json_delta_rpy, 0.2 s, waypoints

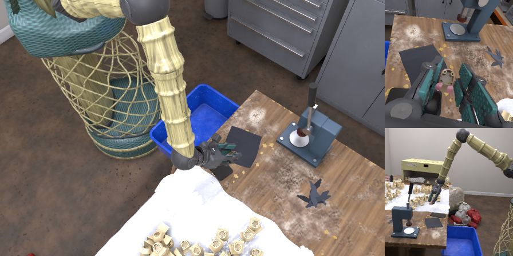R 578 -717 163, 70 30 -65, 39 -92 1, 31. Camera 466 -1240 1269, -2 50 -86, 100 -6 -5

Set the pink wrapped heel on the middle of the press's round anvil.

{"arm": {"position": {"x": 28.7, "y": 41.9, "z": -3.5}, "rotation": {"roll": 1.9, "pitch": -5.1, "yaw": -8.1}, "grip": 0.19}}
